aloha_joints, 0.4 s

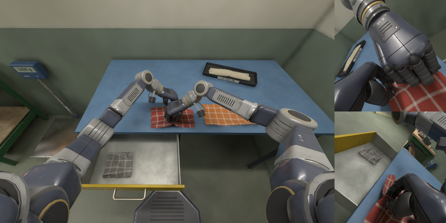R joints 32 70 -91 75 106 -61 -63, 486 -30 898, -1 7 -100, -10 99 7, 0, tips 16 44 121, 21 59 125, 4 58 125, -13 56 122, -28 57 109. L joints 7 57 -46 50 72 -73 -61, 581 -22 897, 1 -6 -100, -10 99 -7, 0, tips 17 -43 122, 21 -58 125, 4 -58 124, -13 -53 122, -28 -55 109. Torso joints 608. Base. Head 0 52. Camera 110 0 1462, 61 0 -79, 0 -100 0
[0.117, 0.994, -0.808, 0.877, 1.259, -1.281, -1.059, 0.00, 0.017, -0.043, 0.122, 0.021, -0.058, 0.125, 0.004, -0.058, 0.124, -0.013, -0.053, 0.122, -0.028, -0.055, 0.109, 0.557, 1.217, -1.590, 1.303, 1.858, -1.064, -1.105, 0.00, 0.016, 0.044, 0.121, 0.021, 0.059, 0.125, 0.004, 0.058, 0.125, -0.013, 0.056, 0.122, -0.028, 0.057, 0.109, 0.608, 0.000, 0.000, 0.000, 0.000, 0.908]

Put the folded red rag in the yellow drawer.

[0.126, 1.058, -0.825, 0.913, 1.286, -1.343, -1.000, 0.00, 0.017, -0.053, 0.117, 0.020, -0.047, 0.121, 0.004, -0.054, 0.123, -0.013, -0.054, 0.122, -0.028, -0.055, 0.109, 0.563, 1.299, -1.573, 1.359, 1.882, -1.086, -1.016, 0.00, 0.017, 0.054, 0.117, 0.020, 0.050, 0.122, 0.004, 0.054, 0.123, -0.013, 0.055, 0.122, -0.028, 0.057, 0.109, 0.609, 0.000, 0.000, 0.000, 0.000, 0.908]
